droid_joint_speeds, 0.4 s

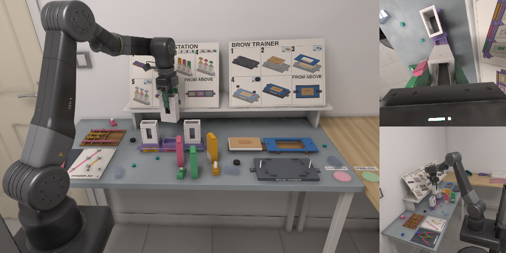R joints 23 38 66 0 76 -99, 552 -284 1077, 0 0 -100, 97 -24 0, 42. Torso joints 485. Base. Camera -442 -462 1504, 87 8 -48, 7 -100 -5

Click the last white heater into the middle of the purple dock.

[0.00, 0.19, 0.22, 0.01, -0.41, -0.52, 0.71, 0.000, 0.000, 0.000, 0.000]
